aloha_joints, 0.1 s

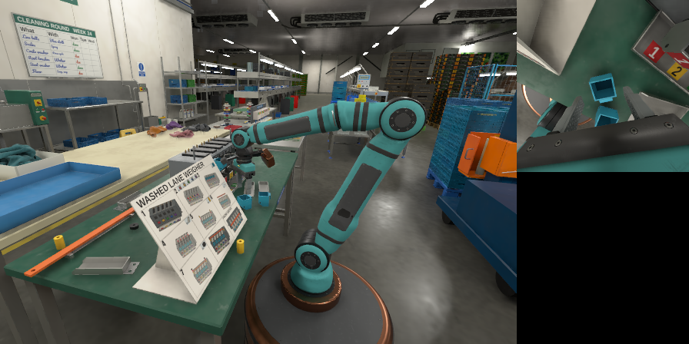R joints -53 -25 132 0 73 125, 260 259 95, 0 0 -100, 95 31 0, 72. Base. Camera -708 437 531, 91 -23 -34, -24 -97 2
[-0.917, -0.439, 2.310, -0.005, 1.268, 2.177, 0.65, 0.000, 0.000, 0.000]

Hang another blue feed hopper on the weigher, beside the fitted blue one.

[-0.914, -0.435, 2.326, -0.005, 1.248, 2.174, 0.65, 0.000, 0.000, 0.000]
